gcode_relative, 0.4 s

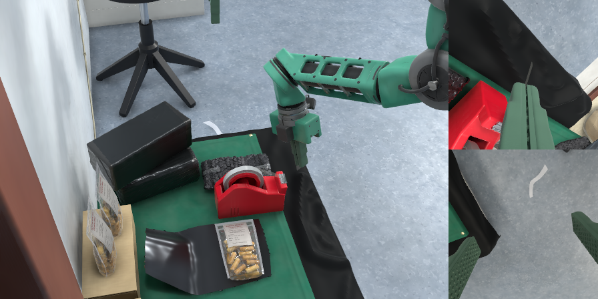R 253 -279 266, 0 0 -100, 0 -100 0, 104. L 77 151 89, -18 28 -94, -59 73 34, 0. Base. Camera 320 990 1005, -5 -70 -71, -100 8 -1

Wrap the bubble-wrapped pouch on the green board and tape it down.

T2 G91 G1 X10.3 Y-24.3 Z3.5 A4.4 B4.0 C-14.7 S0.0
